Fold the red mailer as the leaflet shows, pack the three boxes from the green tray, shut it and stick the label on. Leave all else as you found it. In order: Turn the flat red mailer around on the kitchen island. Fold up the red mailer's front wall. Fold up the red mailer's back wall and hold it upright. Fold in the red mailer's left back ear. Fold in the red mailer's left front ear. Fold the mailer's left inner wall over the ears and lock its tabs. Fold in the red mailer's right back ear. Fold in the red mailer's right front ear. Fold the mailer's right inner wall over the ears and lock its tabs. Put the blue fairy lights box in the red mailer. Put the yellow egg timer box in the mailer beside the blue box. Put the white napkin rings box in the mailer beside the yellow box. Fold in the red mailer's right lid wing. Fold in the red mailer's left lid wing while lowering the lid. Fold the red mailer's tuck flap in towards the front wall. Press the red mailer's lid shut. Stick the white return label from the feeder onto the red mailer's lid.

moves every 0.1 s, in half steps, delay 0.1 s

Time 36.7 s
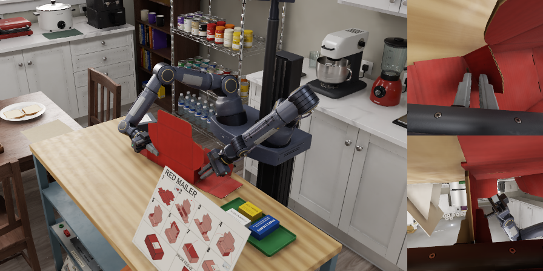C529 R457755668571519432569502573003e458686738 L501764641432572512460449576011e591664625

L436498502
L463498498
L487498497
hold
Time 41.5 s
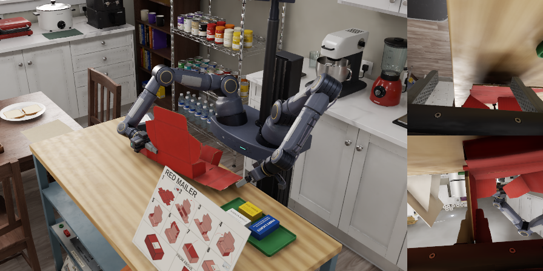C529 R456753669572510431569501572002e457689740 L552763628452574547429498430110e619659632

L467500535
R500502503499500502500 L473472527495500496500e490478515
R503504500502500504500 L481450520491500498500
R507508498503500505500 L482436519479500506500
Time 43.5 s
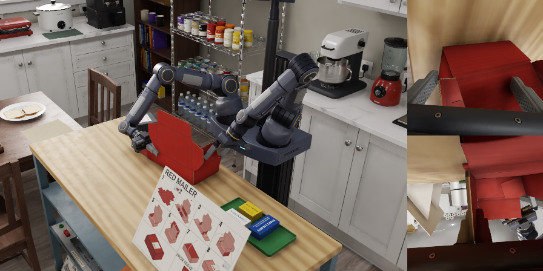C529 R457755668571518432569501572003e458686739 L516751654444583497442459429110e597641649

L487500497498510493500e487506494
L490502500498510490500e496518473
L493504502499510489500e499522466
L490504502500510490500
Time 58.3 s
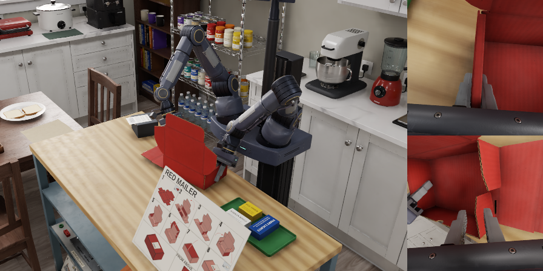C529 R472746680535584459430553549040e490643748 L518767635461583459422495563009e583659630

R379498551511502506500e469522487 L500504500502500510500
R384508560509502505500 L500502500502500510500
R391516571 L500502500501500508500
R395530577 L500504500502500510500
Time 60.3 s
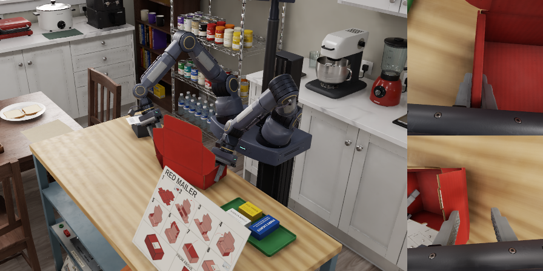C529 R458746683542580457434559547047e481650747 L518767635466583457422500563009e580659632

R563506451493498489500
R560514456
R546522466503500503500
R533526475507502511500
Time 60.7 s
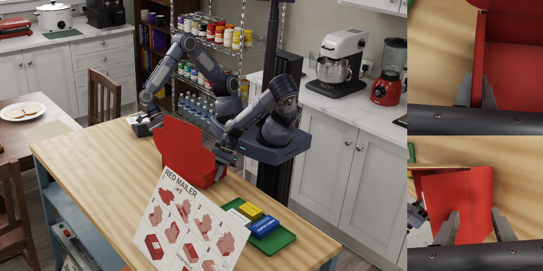C529 R470748674545577455436563545048e483650743 L518767636465583457422500563009e580659632

R521530484511504524500
R515532491515506538500e555476467
R514532493517508555500e586466462
R515530491515512567500e612464452
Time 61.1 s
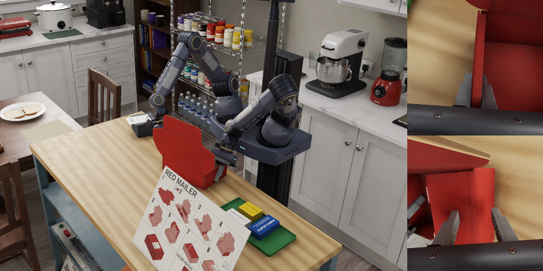C529 R473754671523589462426542552048e493646737 L518767636466583457422500563009e580659632

R516526490505514569500e612472455 L500502500
R514522493495514563500
R508524499488514555500
R503526503485514550500
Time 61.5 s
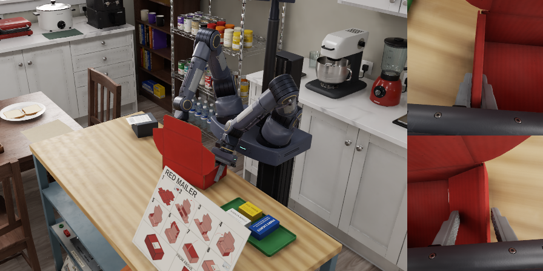C529 R476759669480590460421509560048e513642729 L518767636465583457422500563009e580659632

R499516504489508532500
hold
R497500503500502503500
hold
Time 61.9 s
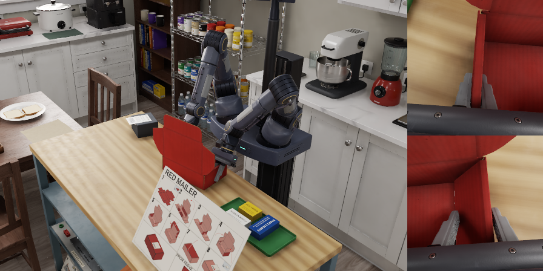C529 R477761669466584457422501563048e518643725 L518767636465583457422500563009e580659632

hold
hold
R489508507499500502460
R484514510497498503460
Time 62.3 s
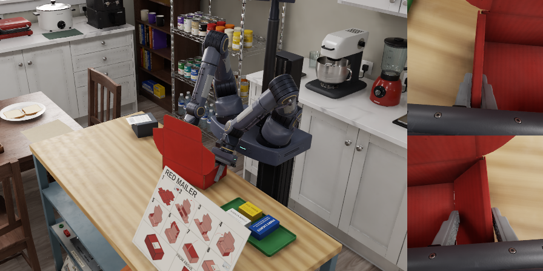C529 R476762669466584457422501563048e517643724 L518767636465583457422500563009e580659632

R480518512496498505460
R483514512496500505500
R488508508497500503470
R488504508 L501502498
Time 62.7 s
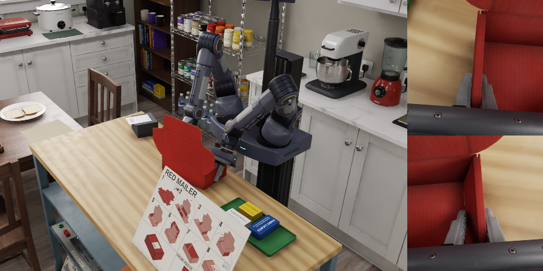C529 R474764670465582454421501562024e510645725 L518767636465583457422500563009e580659632

R489504507
R491502505
hold
R492504504
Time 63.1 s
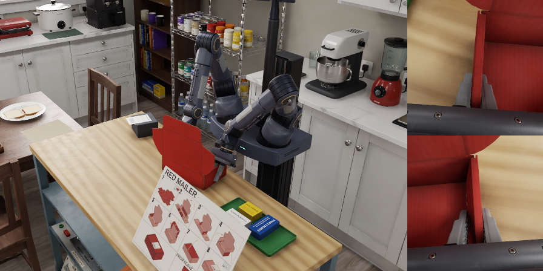C529 R473764671466582454422502562018e509644726 L518767636465584457422500563009e580659632

R493512502
R495522503
R495530503
R499534502
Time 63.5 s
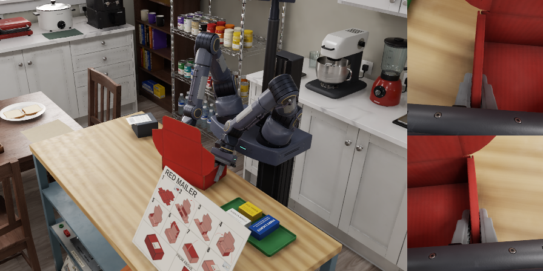C529 R472765671464581454422501562009e508646725 L518768636466584457422500562009e580659632

R500526500
hold
hold
R500522500500500500507
R500526500
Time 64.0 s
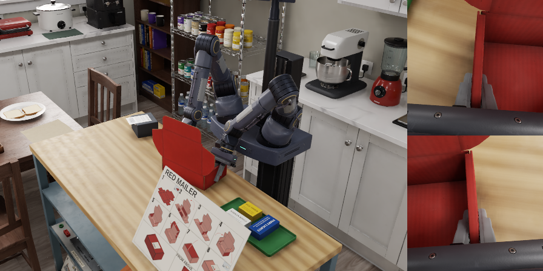C529 R472766671464582455422500562009e508646724 L518767636466584457422500562009e580659632

R500528500
R500528500
hold
hold
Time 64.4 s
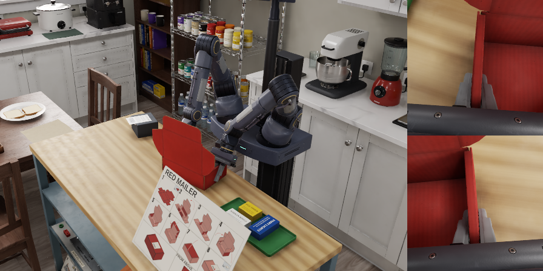C529 R473767671466583457422500562010e508647723 L518767636466584457422500562009e579659632

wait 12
R498514499495500503490
R500502500
R500492500
R500484500
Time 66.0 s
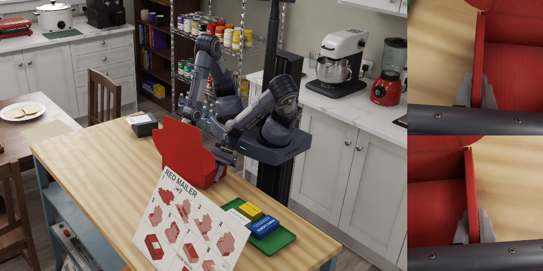C529 R473767671466583456422500562009e509646724 L518767636465583457422500562009e580659632

R500484500
R502488501
R500492500
hold
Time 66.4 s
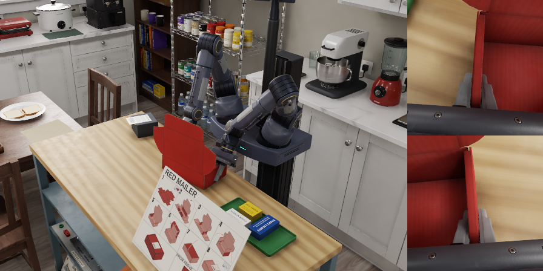C529 R473765671464582456422499563009e511645724 L518767636464582456422499563009e580659632

hold
R500494500
hold
R500494500
R500494500
hold
R500502500
R500512500
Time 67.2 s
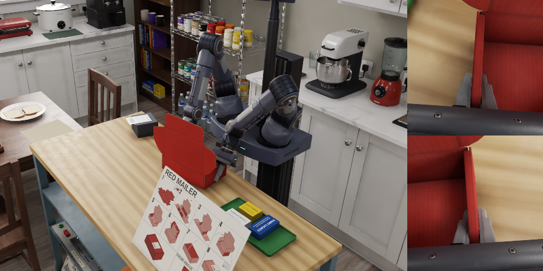C529 R472765671463582456422498562009e511645724 L518767636464582456422499562009e580659632

R500518500
R500518500
R500514500
hold
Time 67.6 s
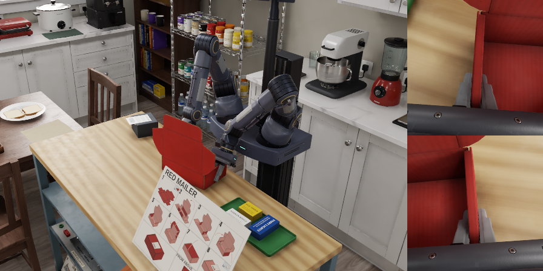C529 R472767671466583456422501562009e508646724 L518767636465583456422500562009e579659632

hold
R500516500496502505507
R500520500
R500524500
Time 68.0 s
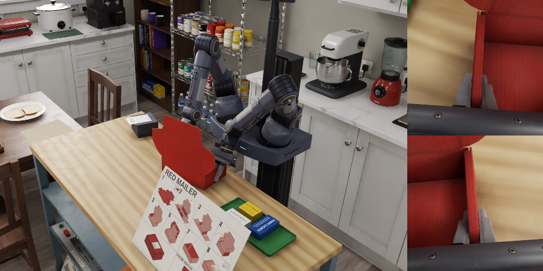C529 R472767671466583456422500562009e508647723 L518767636466583457422500562009e579659632

R500526500
hold
hold
R502524501
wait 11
R502514501496500505490
R503504503
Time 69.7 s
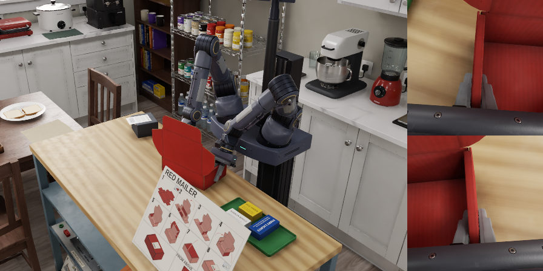C529 R472767671466583456422500562009e508647723 L518767636466584457422500562009e579659632

R503492503
R503484503496502502500
R503484503
R502490501497500500500
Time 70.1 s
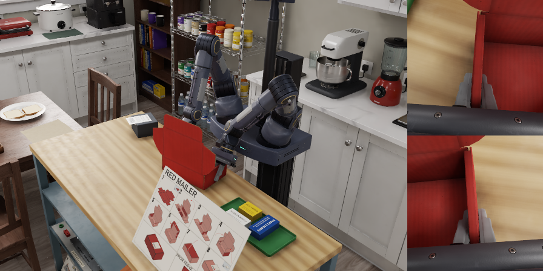C529 R472766671464582456422499563009e511645724 L518767636464582456422500563009e580659632

R500494500
hold
hold
R500494500
hold
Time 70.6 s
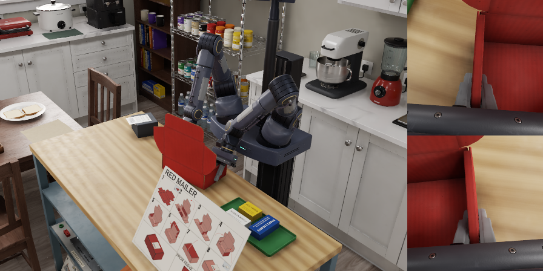C529 R472765671464582456422499563009e512645724 L518767636464582456422499563009e580659632

hold
hold
R500494500
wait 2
R500494500
R500496500
R500504500
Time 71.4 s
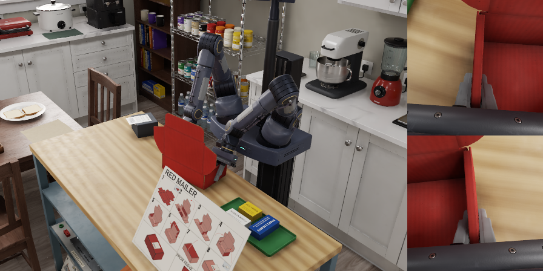C529 R472765671463582457422498562009e512645724 L518767636464582456422499562009e580659631

R500514500
R500518500
R500518500
R502514501
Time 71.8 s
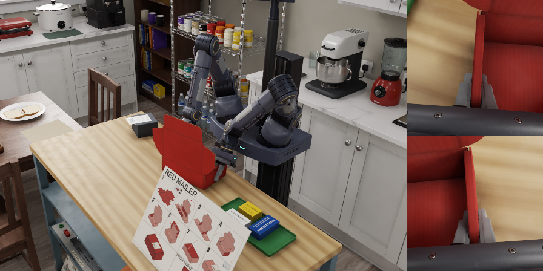C529 R472767671466583456422501562009e508646724 L518767636465583456422500562009e579659632

hold
hold
R502516501496502505507
R502520501
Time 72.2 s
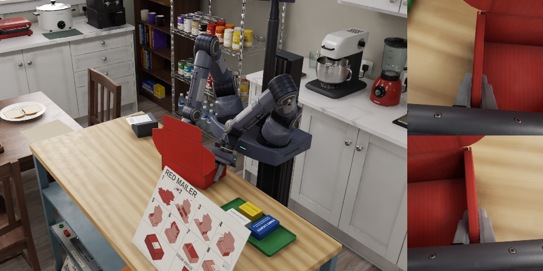C529 R472767671466583456422500562009e508646723 L518767636466583456422500562009e579659632

R502524501
R502526501
hold
hold
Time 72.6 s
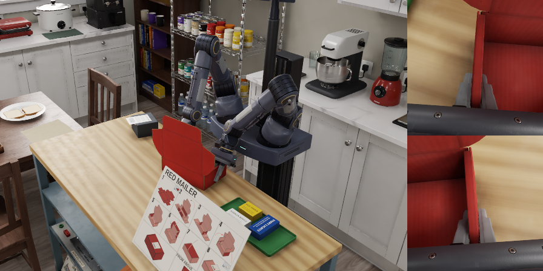C529 R472767671466583457422500562009e508647723 L518767635466584457422500562009e579659632

hold
hold
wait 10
R502524501496500505490 Le492500501
Le479482522
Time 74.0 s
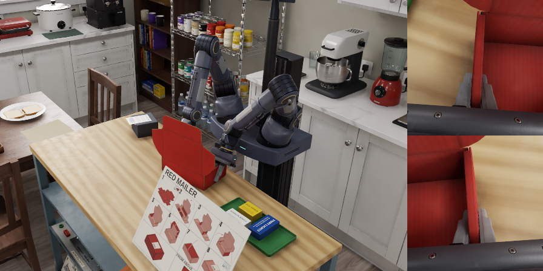C529 R472767671466583456422500562009e508647723 L518767636466584457422500562009e579658632

Le469470542
Le464466551
Le462470549
Le462476549
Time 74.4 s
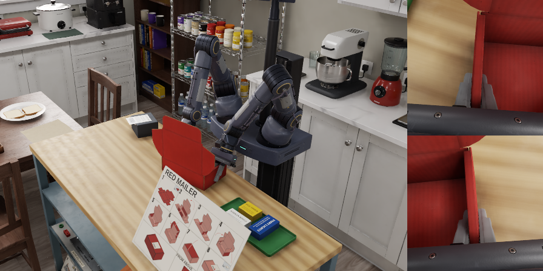C529 R472767671466583456422500562009e508647723 L518767635466584457421500562009e573651643

Le462478549
L502502501e463482552
Le464486551
Le465490549
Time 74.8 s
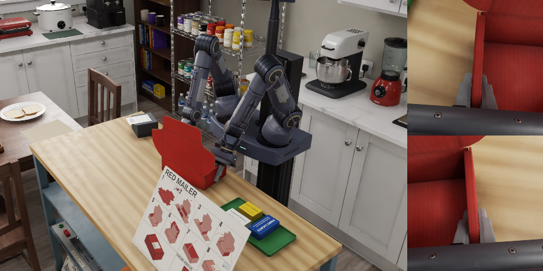C529 R472767671466583456422500562009e508647723 L518767635466583457422500562009e566646655

Le464492548
Le465496546
Le466498545
Le469502542
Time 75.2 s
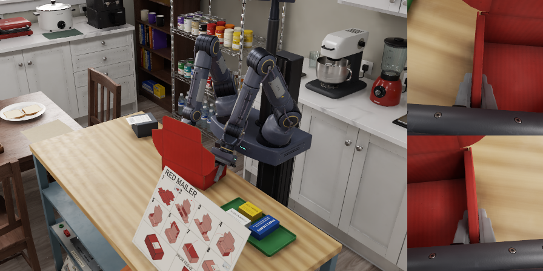C529 R472767671466583456422500562009e508647723 L518767635466583457422500562009e560643666

Le468504539
L500504503e471506538
Le472508537
Le472508534
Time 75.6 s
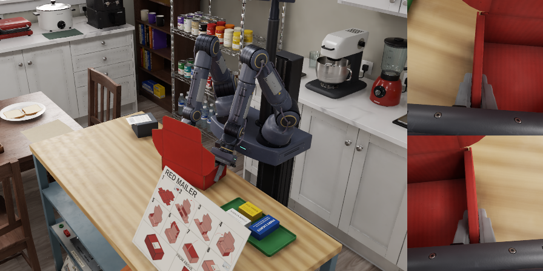C529 R472767671466583456422500562009e508647723 L518767635466583456422500562009e555643676

R502520501495502503521 L500504503495502503540e477508525
R502514501 L500502503495502503540e486506511
R502506501 L502502501495502503540e492504504
R502500501 L502500501495502503540e493504499
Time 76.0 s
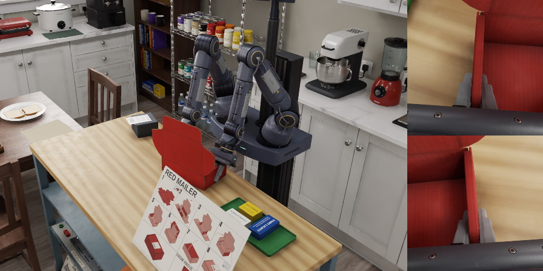C529 R472767671466583456422501562017e508647724 L518767635466583456422500562010e552644680

R505488507 L510478513497502503540e516486518
R513474516 L528440536497502503540e555458563
R521460525497500503500 L545406534501502498533
R523456526 L555400512512500489500
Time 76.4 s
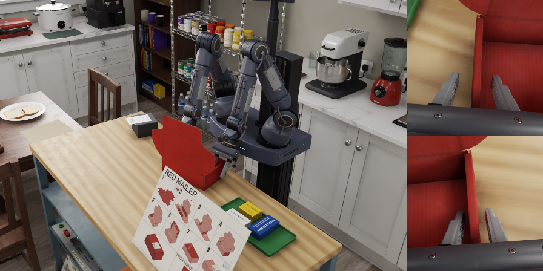C529 R474762673465582455422501562030e512643728 L523756640465583457422500563049e564636691

R519458524 L556412476526498480500
R515460523 L554426443536498472500
R508460525500498497500 L557436418538498469500
R500460528499496492500 L559448406535498469500
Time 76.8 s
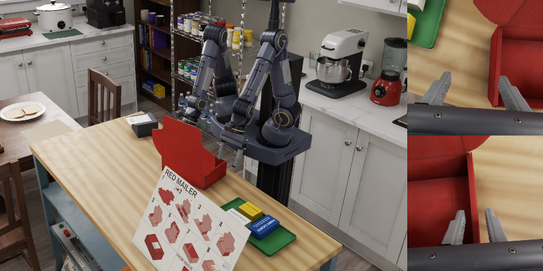C529 R477754678465582455422501562030e518637736 L534740630481595476422500562072e578631692

R489464530499494489500 L555468398526500477500
R477470528499492486500 L550494391516504487500
R470476524497492485500 L547516389505508494500
R464478525498492483500 L545526385501510498500e475532410
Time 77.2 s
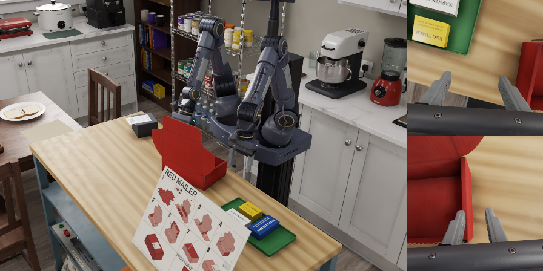C529 R473747683476584452419510558030e509634751 L544738608492599490423500564072e574635673

R463482524498490483500 L542526389499508502500e477536414
R463482524498490483500 L544528386499508502500
R464482522497490485500 L542528389497508500500
R464480522497492485500 L543528388497508500500
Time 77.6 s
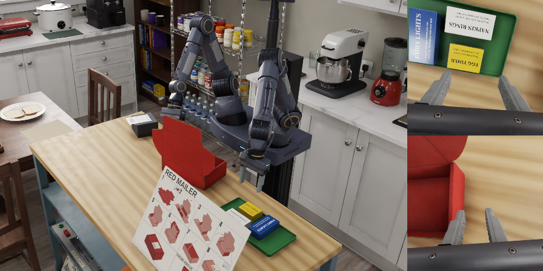C529 R465744688489586450417520552030e500635762 L553744585491599491428500569072e570643655

R463480524497492482500 L542528385497508500500
R464482522497490482500 L543528388499510502500
R469486519497492487500 L535522410
R487492510499496494500 L518510456
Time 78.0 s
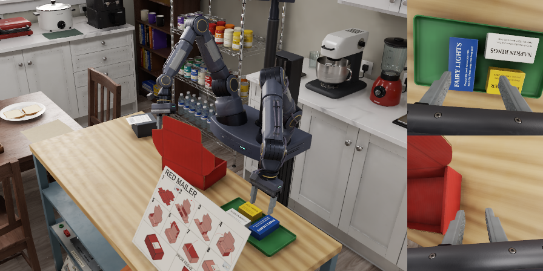C529 R457740692502585447417530546030e495637767 L561750562490599491432499573072e571656637

L502500491497500500500
hold
L500498503
hold
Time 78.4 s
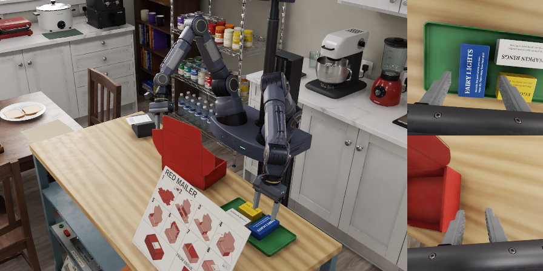C529 R457740693503585448417531546030e495637767 L561750561490599490432500573072e571657637

hold
R499502502
hold
hold
R502500501
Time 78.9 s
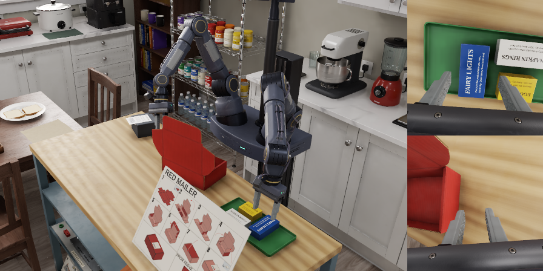C529 R457740692503585448417531546030e494637767 L561750561490599490432500573072e571657637

hold
L502502501
L503520503e489512494
Re502500491 L506538505
L506550505
L505552504
